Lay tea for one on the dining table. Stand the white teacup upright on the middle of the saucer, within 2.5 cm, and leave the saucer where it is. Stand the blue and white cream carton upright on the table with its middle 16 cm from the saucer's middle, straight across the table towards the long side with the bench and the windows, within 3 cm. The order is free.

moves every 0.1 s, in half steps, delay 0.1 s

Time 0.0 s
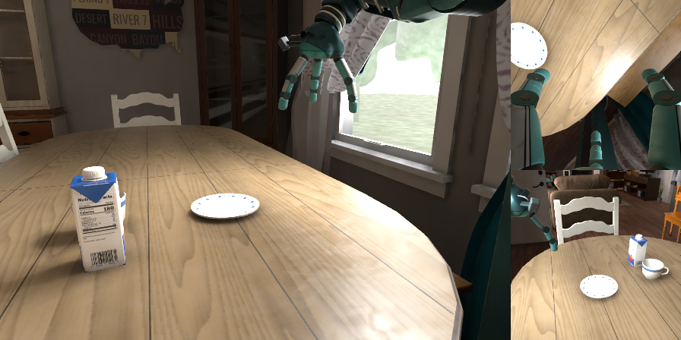C515 R534506436495599510590500543148t500416653i573542653m427542653e576461378

hold
R492502490501496503500t500506500i495497500m505497500
R478504478501490505500t500512500i490494500m510494500
R460508461504482509500t500511500i490494500m510494500
R445512447505472512500t500508500i491495500m509495500
R440514440505466515500t500506500i491495500m509495500
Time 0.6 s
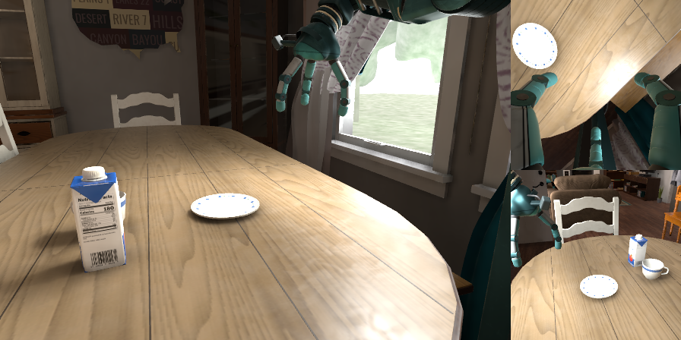C515 R528507431490599511586503551127t500428653i562536653m438536653e576462375

R444514444506466517500t500505500i491495500m509495500
R449512449506466517500t500506500i497498500m503498500
R449512452506466517500t500507500i497498500m503498500
R449512449506464517500t500501500i493496500m507496500
R445514447506466517500t500512500i477487498m523487498
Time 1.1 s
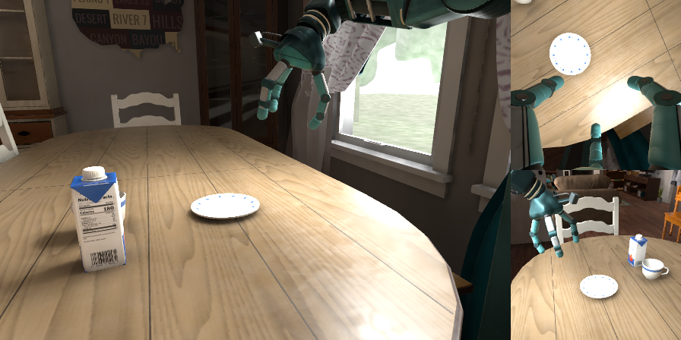C515 R513510416472595510564511576107t500438653i553531653m447531653e576463369

R442514445506466517500t500501500i501500500m499500500
R441512442504466516500t500500499i507504500m493504500
R443512443504466516500
R442512445506466517500
R442514445506464517500
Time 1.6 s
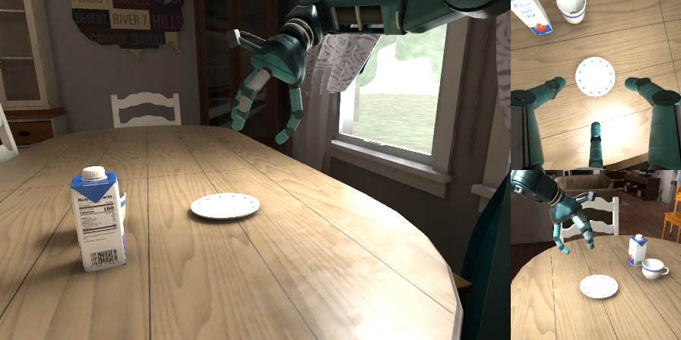C515 R497513401456590504536514592102t500440652i551529653m449529653e574464366

R442514445506464517500
R442514445506466517500
R442512445505466515500
R443512446505466515500
R448510451506466517500
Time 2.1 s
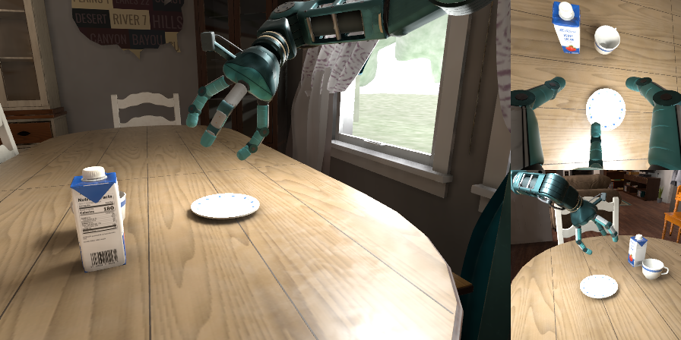C515 R481517386444582493503511599104t500440652i552530653m448530653e567462367

R451512453506466517500
R448512451504464516500
R444512449505466515500
R442512448505470515500
R452512456505476512500
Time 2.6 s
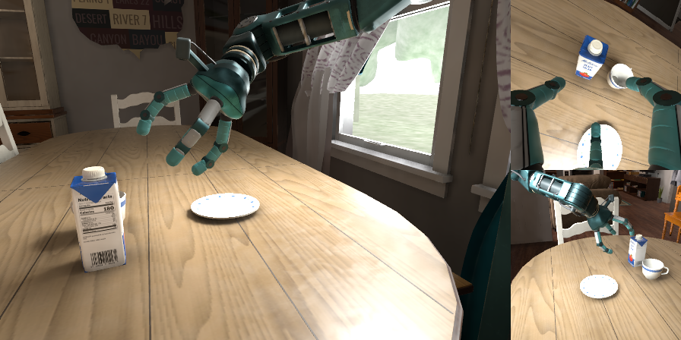C515 R467520373436574478471503596104t500440652i552530653m448530653e555458371

R465508468502484508500
R482502483501492503500
R494500494
R501500498500498500500
hold
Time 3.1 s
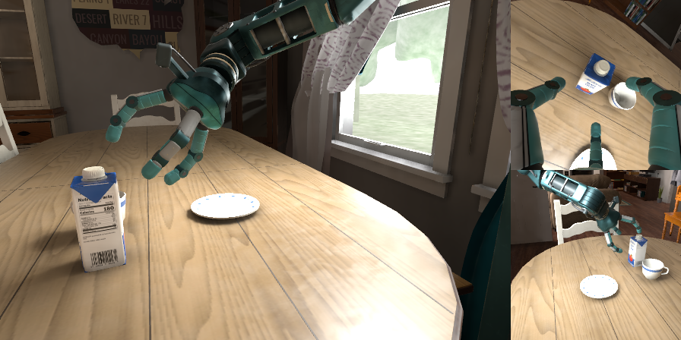C515 R461522366435571473462500592104t500440652i552530653m448530653e545453372

hold
hold
hold
R500498500e504510498
Re507518495
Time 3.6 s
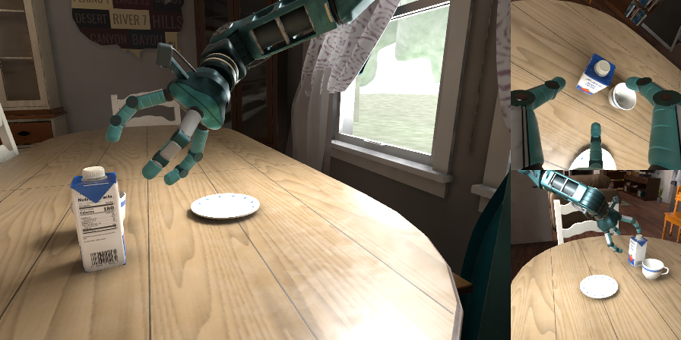C515 R461521366435571472461500592104t500440652i552530653m448530653e545453372

Re510526494
Re510530494
Re513536494
Re513540494
R500498500e510544494
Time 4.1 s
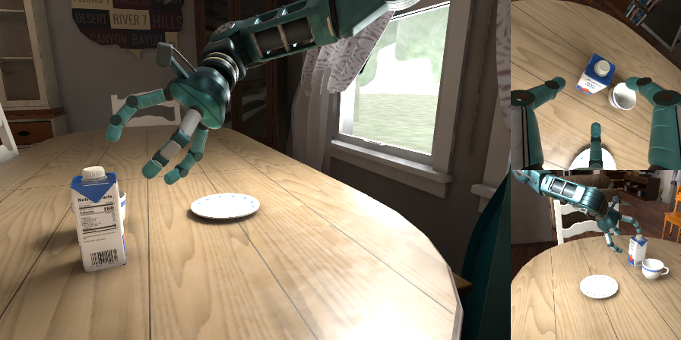C515 R461521366435571473461500592104t500440652i552530653m448530653e547459371

Re510546494
Re509546496
Re506546497
Re504546498
Re504546498
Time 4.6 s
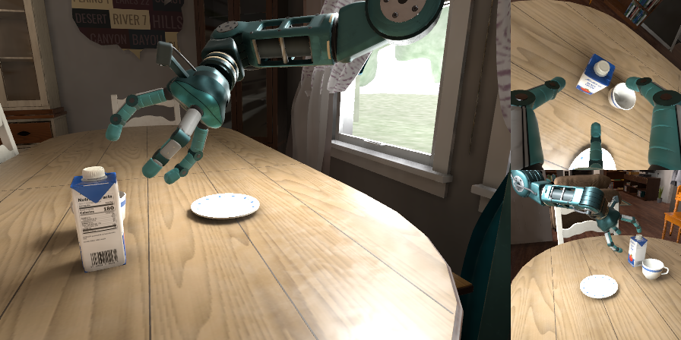C515 R461521366435571473461500592104t500440652i552530653m448530653e550471370

Re503544499
Re500542500
Re500542500
Re497538501
Re497534501
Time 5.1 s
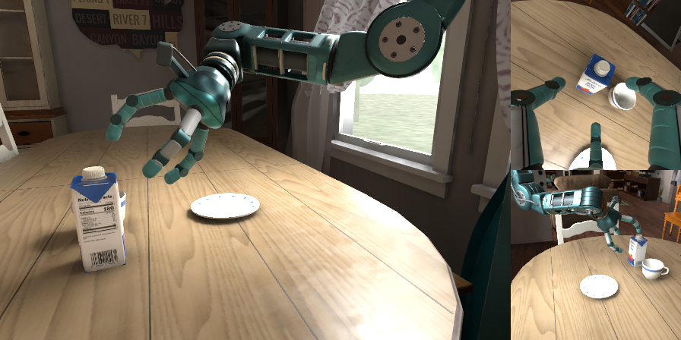C515 R461521366435571473461500592104t500440652i552530653m448530653e550483370

R500502500e497526501
Re497522501
Re497516501
hold
hold
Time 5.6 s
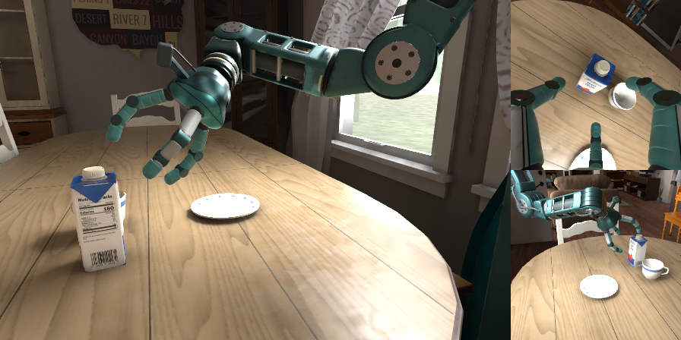C515 R461521366435571472461500592104t500440652i552530653m448530653e550490370

hold
hold
R488512497
R474524497
R458536492
R446544489
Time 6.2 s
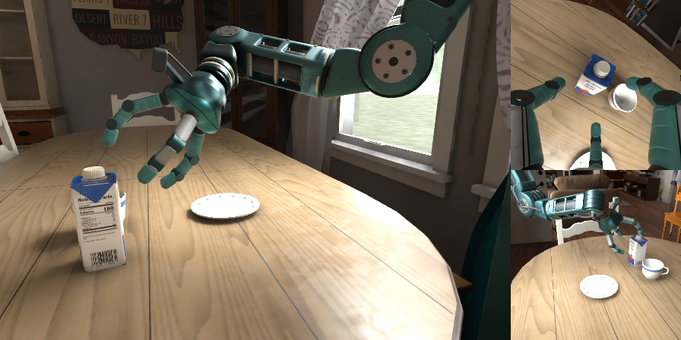C515 R458524366435571472461500592104t500440652i552530653m448530653e548489370

R445542487
R455534485t500502501i499499500m501499500
R468522491t500506500i496498500m504498500
R481514493t500502500i499499500m501499500
R490508497t500503500i497498500m503498500
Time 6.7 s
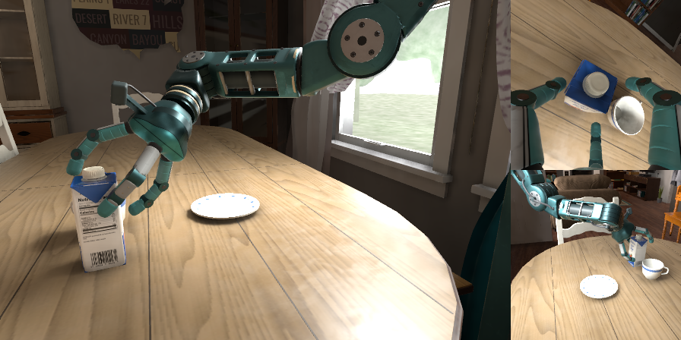C515 R446533363435571472461500592100t500442653i551529653m449529653e537482371

Rt500498500i501501500m499501500
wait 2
Rt500502500i498499500m502499500
Rt500505500i496498500m504498500
hold
Rt500504500i496498500m504498500
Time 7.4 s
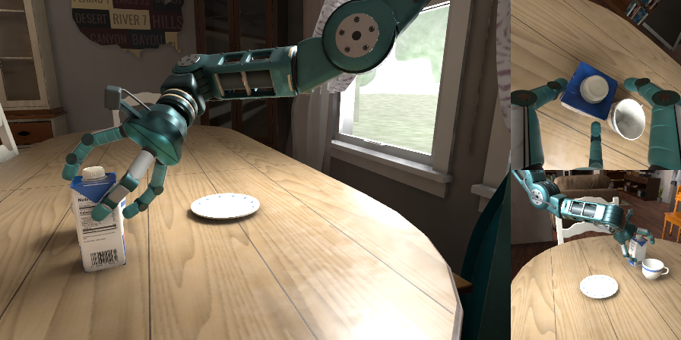C515 R445534362435571472461500592096t500444652i549528653m451528653e536481371

Rt500499500i496498500m504498500
Rt500499500i496498500m504498500
Ri496498500m504498500
Ri496498500m504498500
Ri496497500m504497500
Ri496497500m504497500
Ri496497500m504497500
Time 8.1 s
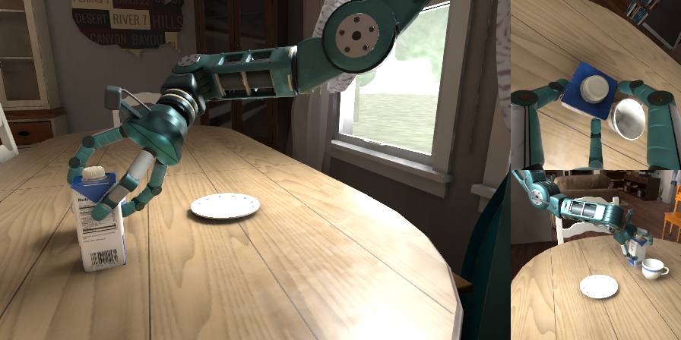C515 R445534362435571472461500592083t500445652i541524653m459524653e536482371

Ri495497500m505497500
Ri495497500m505497500
Ri495497500m505497500
Ri495497500m505497500
Ri495497500m505497500
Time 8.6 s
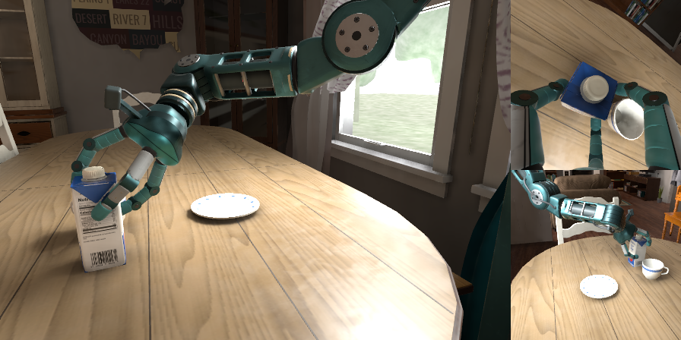C515 R445534362435571472461500592072t500445652i534520653m466520653e536482371

Ri495497500m505497500
Ri495497500m505497500
Ri495497500m505497500
Ri495497500m505497500
Ri499500500m505497500
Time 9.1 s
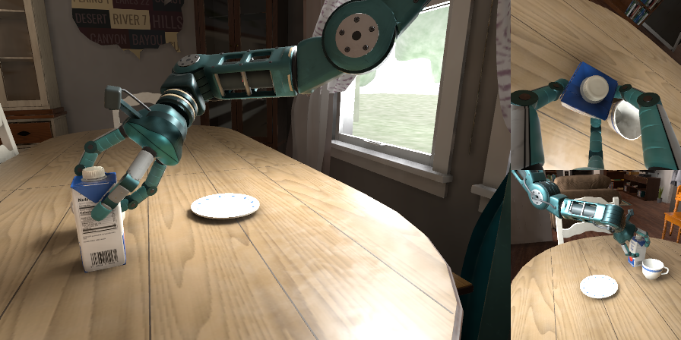C515 R445534362435571472461500592061t500445652i527516653m473515653e536481371

Rt500505500i494497498m506497498
Rt500514498i485492493m514492493
Rt500522497i477487488m522487488
Rt500523496i479488489m522487488
R500498500t500524496i484491492m520488489
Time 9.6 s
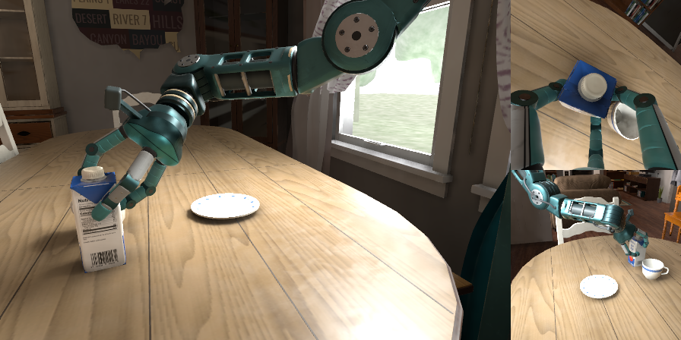C515 R445534362435571472461500592051t500446652i519511650m479512651e536482371

Rt500523497i486491493m518488490
Ri487491493m517488490
Ri487491493m517488490
Ri488491493m517487490
Ri488491493m516487490
R500498500i488490493m516486490
Ri488490493m516486490
Ri489490493m515486490
Ri489490493m515485490
Rt500524496i489489494m515485490
Ri490489494m514484490
R502488501500504500500i490489494m514484490
R503470502500510500500i490489494m514484490
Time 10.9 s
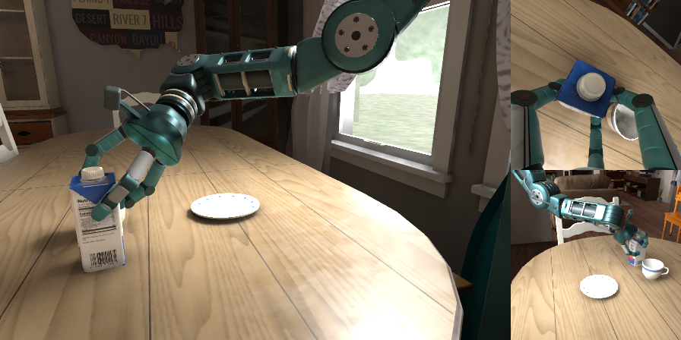C515 R445534362435571473461500592049t500445652i518510650m480511651e536481371

R521462512500518500500i491489494m514484490
R549462531500526500500i491489494m513483490
R575474546500532500500i492489494m513483490
R586486555499532502500i492489495m513483491
R590496557499532502500i492489495m513483491
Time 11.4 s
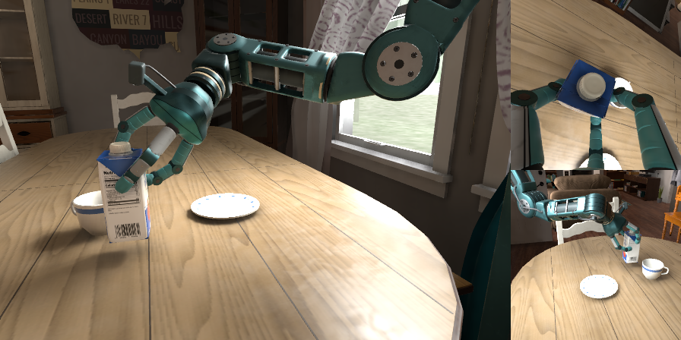C515 R456527370432572487482500598049t500445652i518510650m480511651e550490368

R589498559499532502500i493489495m512483491
R589498559500532500500i493488495m512483491
R589500559500532500500i493488495m512482491
R587500558500532500500i494488495m512482491
R589500559500532500500i494488496m511482491
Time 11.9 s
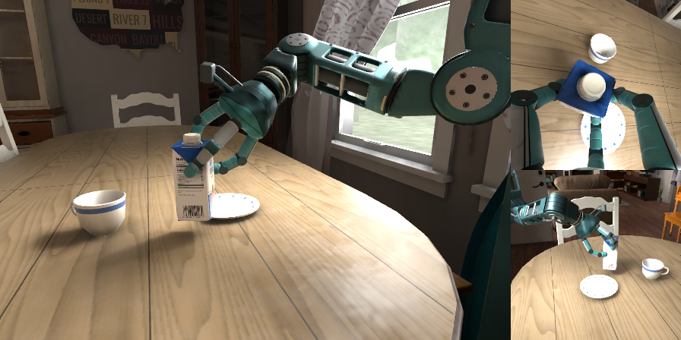C515 R479527386431572507510500599049t500445652i518510650m480511651e572498362

R589498559500532500500i495488496m511482491
R589498559500532500500i495488496m511482491
R588500560502534501500i495488496m511482491
R588500560502534501500i495488496m511482491
R588500560500532500500i496488496m511482491
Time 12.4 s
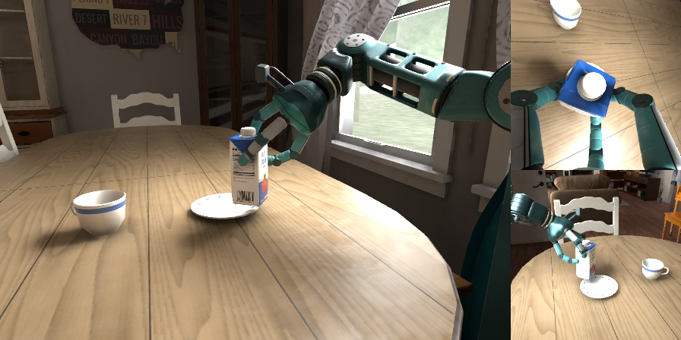C515 R503526402435571527539500592049t500445652i518511650m480511651e585500353

R588498560500532500500i496487496m511482491
R584502558502532501500i496487496m511482491
R576506552500528500500i496487496m511482491
R557510540501522498500i497487496m511482492
R534518525501514498500i497487496m511482492
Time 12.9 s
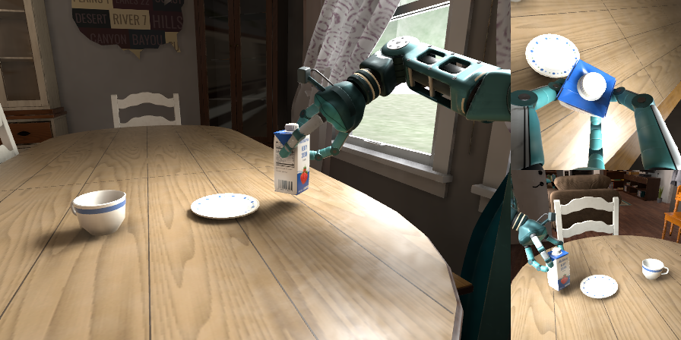C515 R525527417445571543562501579050t500445652i518511650m480511651e588500345

R515518511i497487496m511482492
Ri497487496m511482491
Ri497487496m511482491
Ri497487496m511482491
Ri497487496m511482491
R502502501i497487496m511482491
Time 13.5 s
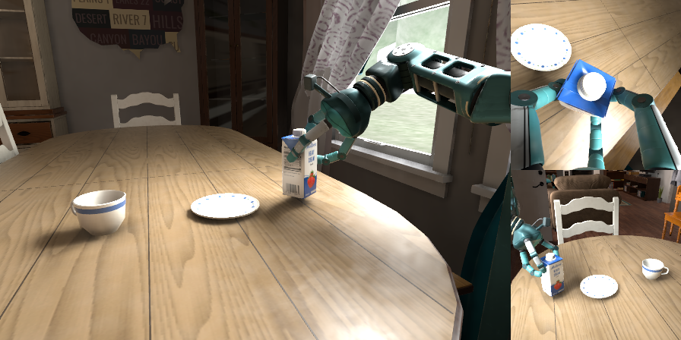C515 R527530419447572545565500576050t500445652i518511650m480511651e588499344

R501506503497502501500i497487496m511482491
R501510503496502500500i497487496m511482492
R501514503496502500500i497487496m511482492
R502516501i497487496m511482492
R502512501i497487496m511482491
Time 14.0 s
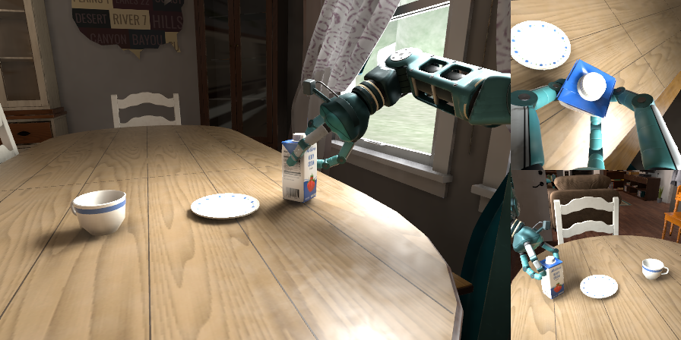C515 R528533420448573544566501575050t500445652i518511650m480511651e588500345

R503506499i497487496m511482491
Ri497487496m511482491
R501500498498500499500i497487496m511483491
Ri497487496m511483491
Ri497487497m510483492
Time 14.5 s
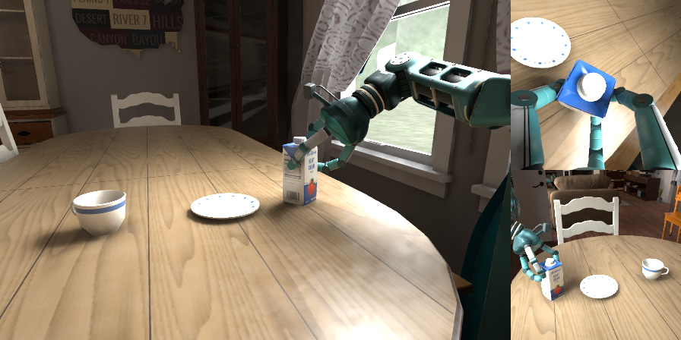C515 R528534420448573544566502575049t500445652i518511650m480511651e588500345

R500500500t500512499i498495499m506493497
Rt500499500i499500500m501500500
R500498500i501500500m499501500
Rt500499500i501501500m498501500
R498496499t500499500i502501500m498501500
Rt500498500i503502500m498501500
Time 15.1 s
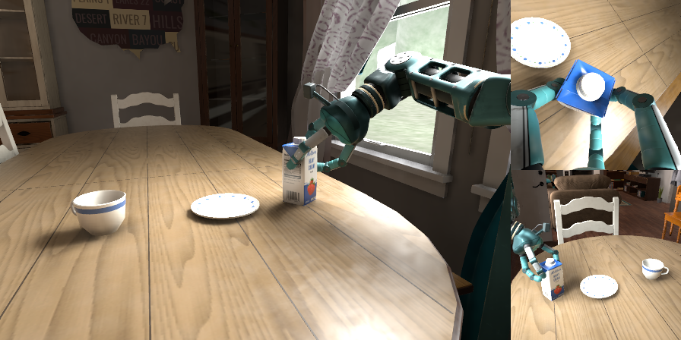C515 R528534420448573544566502575053t500443652i519511651m479512651e588500345

R500496500t500492500i514508500m488507500
Rt500488500i527516500m478513501
R506490494i530517500m476514501
R517480482t500497500i517510500
R530466469t500502500i506503501
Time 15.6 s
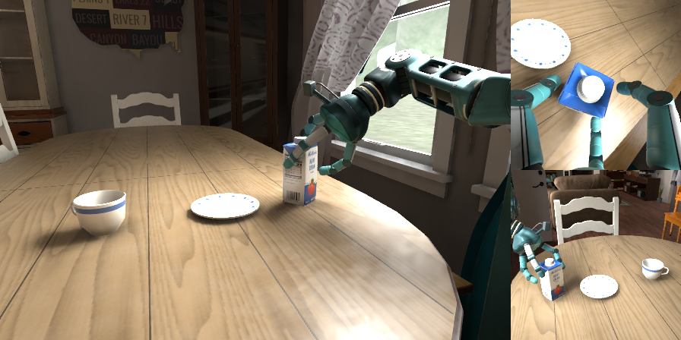C515 R528533420448573544566502575095t500431652i544525652m459524653e588500345

R541454457t500504500
R526452448501498498500t500504500
R490462446504496498500t500504500
R449478449506492494500t500504500
R416490453508488491500t500505500
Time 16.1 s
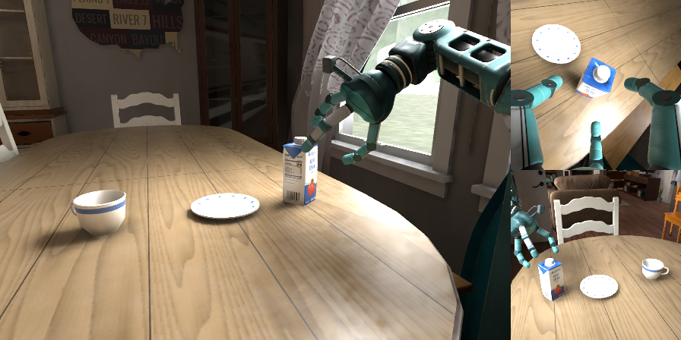C515 R533522408448573544565500576103t500435652i550529653m451528652e590498335

R400498458508486491500t500505500
R394502459508484491500t500505500
R393506461508484491500
R390508462508486493500
R391510464508486493500
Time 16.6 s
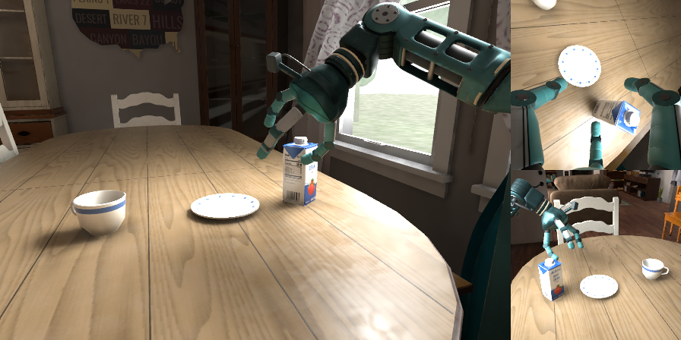C515 R512522398450575544556490582098t500442652i550529653m451528652e594499345

R392512467507486492500
R390514470507486492500
R390516470507486492500
R390516470507486492500
R391518473505486491500
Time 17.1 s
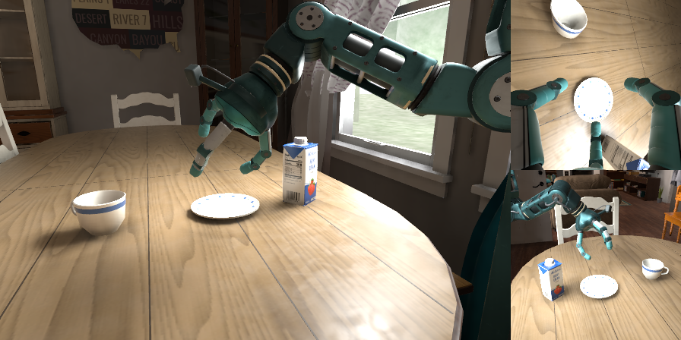C515 R480525388450575544544479587097t500443652i550529653m451528652e575499356

R392518474505488491500
R392518474507488492500
R396518476506488494500
R401518479506488494500
R422514482503492495500
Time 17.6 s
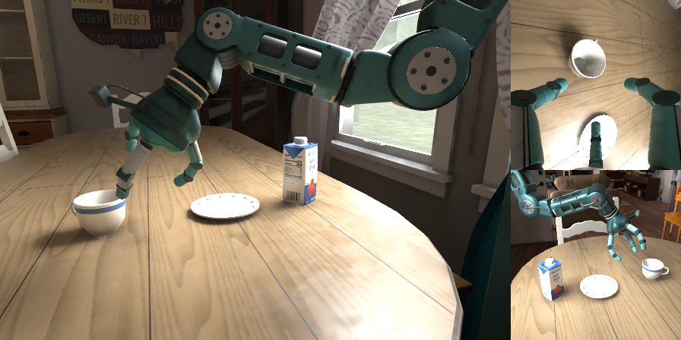C515 R452530381451576543533470590097t500443652i550529653m451528652e550492359

R447508488501494498500
R471504495500496500500
R488502500500498500500
hold
R502500501
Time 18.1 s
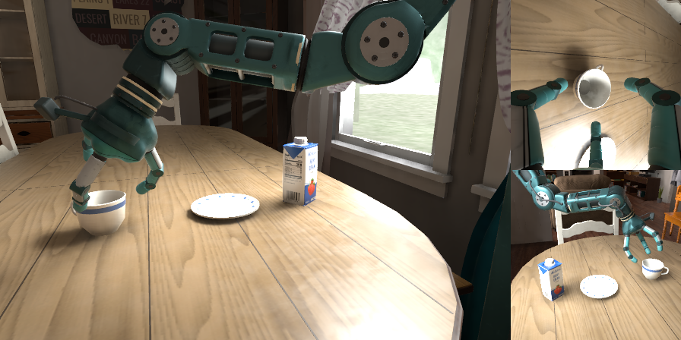C515 R440532378451576542528468590097t500443652i550529653m451528652e538485360

hold
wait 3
R500502500
hold
hold
hold
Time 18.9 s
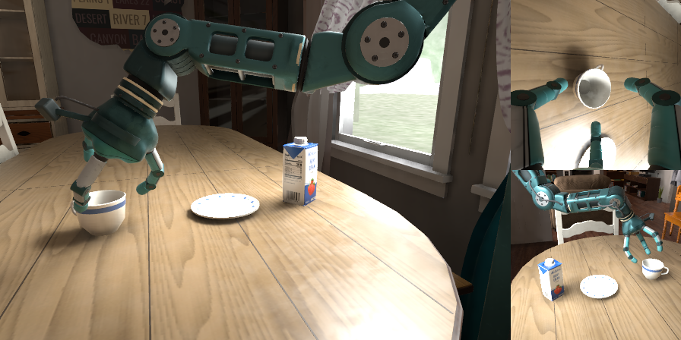C515 R440533378451576542528468590097t500443652i550529653m451528652e538485360

R494510506
R487522511
R477538519
R470548524
R471548525
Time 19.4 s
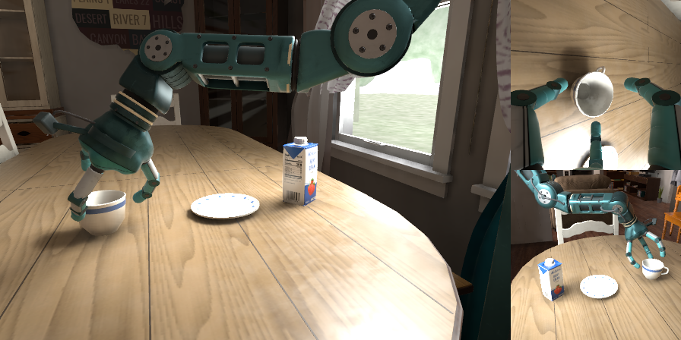C515 R436539381451576542528468590097t500443652i550529653m451528652e535483361

R476538521t500501500i498499500m503499500
R485528514t500503500i496498500m504497500e470474512
R490516508t500504500
R495508504t500505500i496498500
Ri496498500m505497500
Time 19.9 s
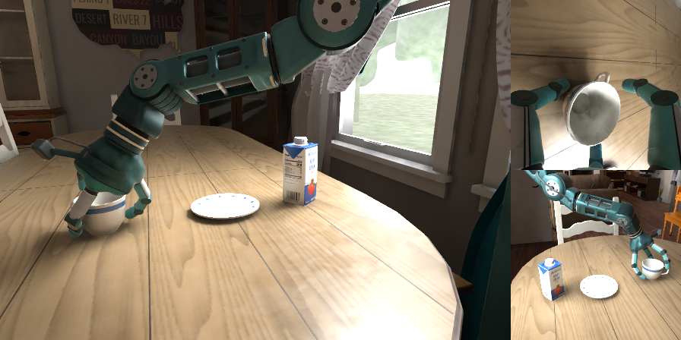C515 R431547385451576542528468590090t500446652i546527653m455526652e526475364

Rt500510499i487493498m513492498
Rt500503500i497498500m503498500
hold
Ri498499501
hold
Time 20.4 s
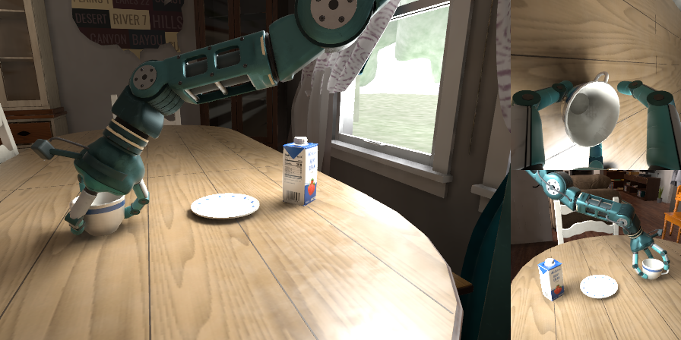C515 R431547385451576542528468590078t500451652i540523653m460523652e525474365

Ri496497500
Ri495497500
Ri495497500
Ri495497500
Ri495497500
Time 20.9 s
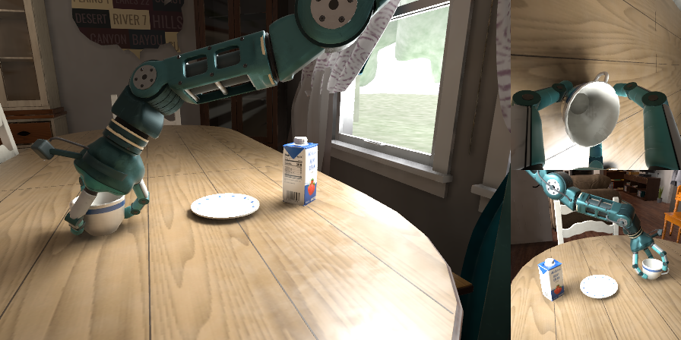C515 R431547385451576542528468590073t500451652i533519653m459523652e525474365

Ri499499499
Rt500504500i495497498m505497499
Rt500508499i491495497m510494498
Rt500510499i489494497m512493498
hold
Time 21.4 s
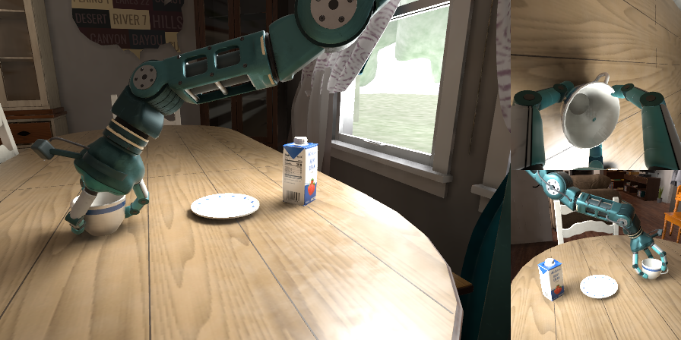C515 R431547385451576542528468590068t500453652i529517652m461522652e525474365

Ri493496498
hold
hold
R502482501500498500500m510493498
R510466506499498497500
R537462519498496496500i498498499m510493498
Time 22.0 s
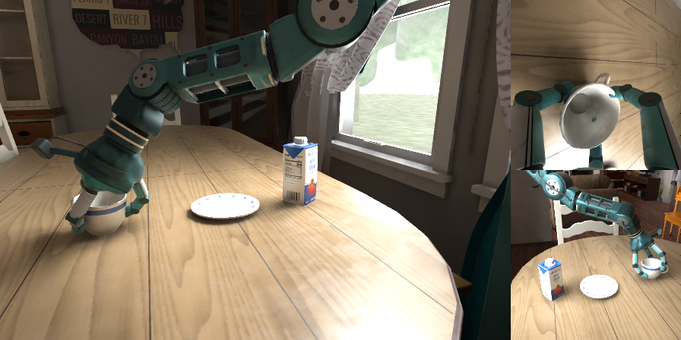C515 R431546385451577542528468591065t500454652i527515651m462522652e526475364

R568468530496494495500m510492498
R591480539494492494500m510492498
R597490545495492493500m510492498
R598498546497492494500m510492498
R597500545497494494500m510491498
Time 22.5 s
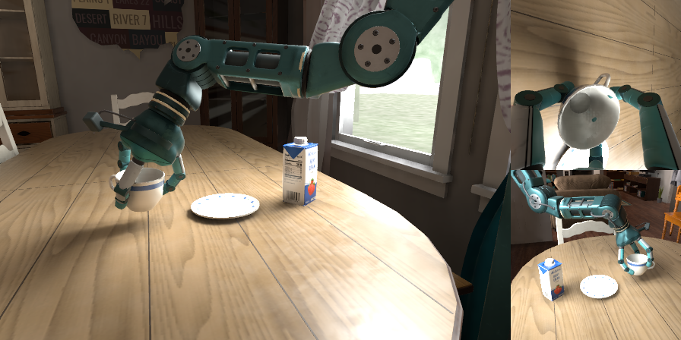C515 R446539391452580536521470593063t500454652i525514651m462522652e542487367

R599500544497494494500m509491498
R598500543497492494500m509491498
R590504541496492495500i498499500m509491498
R577508535496494495500m509490498
R550514525m509490498
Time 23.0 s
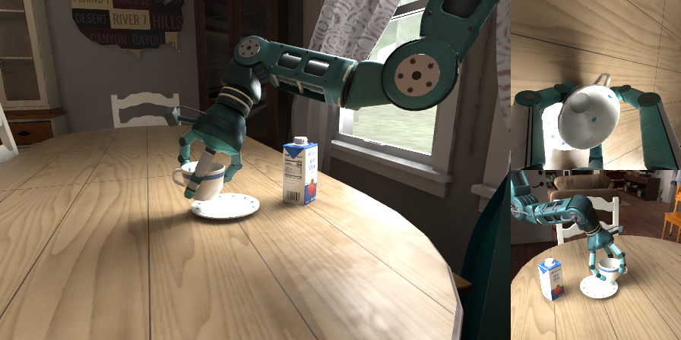C515 R474539404454584530512473595063t500454652i525515651m462522652e558494369

R523518511499500497500t500509498m509490498
R508514502499500497500i498499499m509490498
Rm509490498
Rm509490498
Ri499499500m509490498
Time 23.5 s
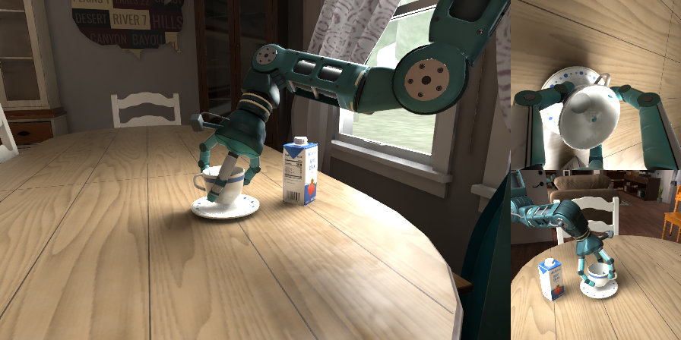C515 R481542407456585528510474596063t500454652i525515651m462522652e562495369

R500500500m509490498
R500504500502498501500i499499500m509489498
R500510500503496499500m508489498
R502514501504494500500i499499500m508489498
R501514503504494500500m508489498
R502516501m508489498
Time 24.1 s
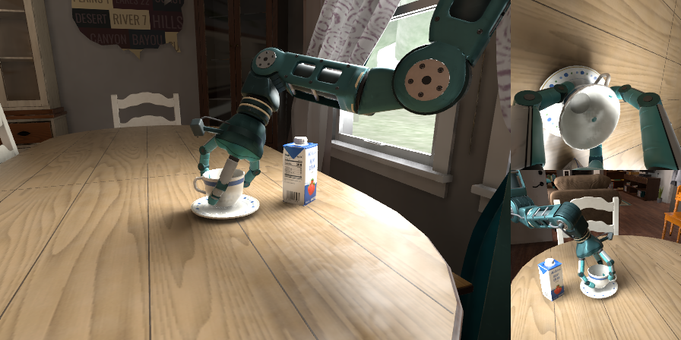C515 R481544407455584529508472596064t500454652i526515652m462522652e562495369

R500512500m508489498
R500506500m508489498
Rm508489498
Rm508489498
Rm508489498
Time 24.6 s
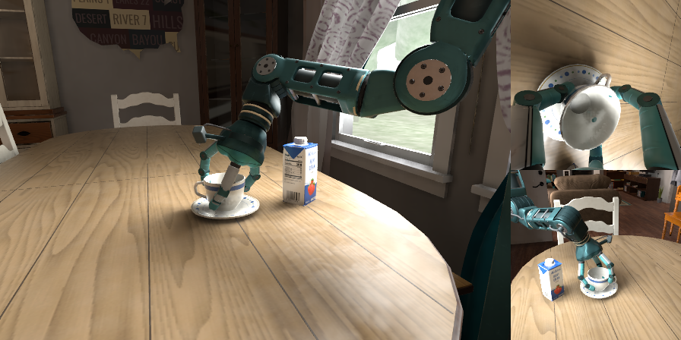C515 R481546407454584529506471595064t500455652i526515652m462522652e562495369

Rt500506499m506493498
Rt500502500i499500500m502497500
R500500500t500499500i501500500m499500500
R500498500t500499500i501501500
Rt500498500i502501500m499501500
R500498500t500498500i503502500m498501500
R500496500t500494500i507504500m495503500
Rt500489500i516509500m490506500
R501494498i519511500
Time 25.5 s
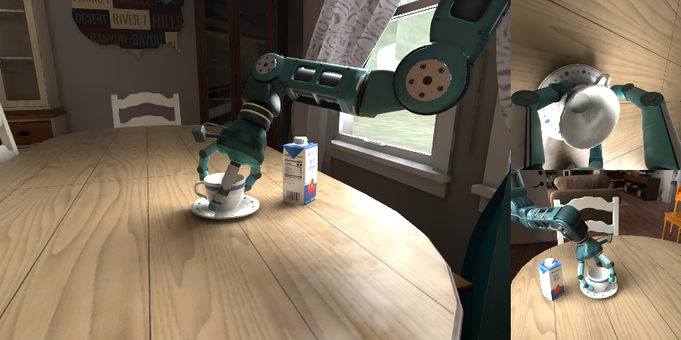C515 R481546407455584529506471595076t500448652i532518652m457525652e562495369

R508480493t500496500m496503500
R519464488t500501500i508505500
R530446480
R540432475502500501500
R550426469505500507500
